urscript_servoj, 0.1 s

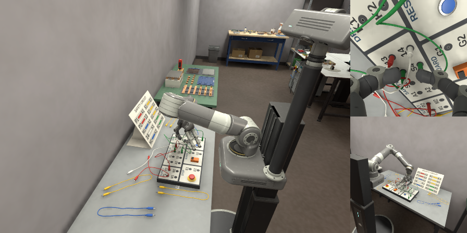R joints -14 68 -74 126 -71 -87 -47, 384 -269 960, 11 12 -99, -81 58 -1, 22, tips 0 -24 158, 30 124 157, 0 22 160, -30 124 157. Torso joints 874. Base. Camera 303 886 1844, 10 -85 -51, -99 -13 2
servoj([-0.2423, 1.1783, -1.2865, 2.2001, -1.2371, -1.5114, -0.8230])
rq_move(217)
set_thumb([0.000, -0.024, 0.158])
set_index([0.030, 0.124, 0.157])
set_middle([0.000, 0.022, 0.160])
set_ring([-0.030, 0.124, 0.157])
set_torso([0.874])
set_base([0.000, 0.000, 0.0000])

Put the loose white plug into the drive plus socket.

servoj([-0.2685, 1.0978, -1.2826, 2.1984, -1.2343, -1.5461, -0.6625])
set_thumb([0.000, -0.025, 0.158])
set_ring([-0.030, 0.125, 0.157])
set_base([0.000, 0.000, -0.0001])
